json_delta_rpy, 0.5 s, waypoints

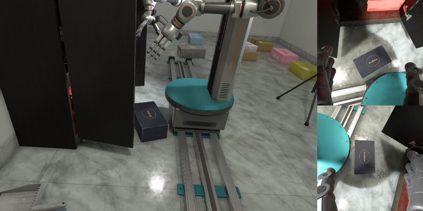R 336 -30 555, -9 56 -83, 90 40 17, 126, tips 0 -75 145, 23 74 147, 0 74 147, -23 74 147. L 285 173 559, 54 -19 -82, -19 -98 10, 126, tips 0 76 145, 23 -74 147, 0 -74 147, -23 -74 147. Base. Camera 266 1258 879, -1 -86 -51, -100 -3 7

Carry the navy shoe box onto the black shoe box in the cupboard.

{"right": {"position": {"x": 0.0, "y": 0.0, "z": -125.8}, "thumb": {"thumb_x": 0.0, "thumb_y": 0.1, "thumb_z": 0.0}, "index": {"index_x": 0.0, "index_y": -0.1, "index_z": 0.0}, "middle": {"middle_x": 0.0, "middle_y": -0.1, "middle_z": 0.0}, "ring": {"ring_x": 0.0, "ring_y": -0.1, "ring_z": 0.0}}, "left": {"position": {"x": 0.4, "y": 0.0, "z": -125.6}}}
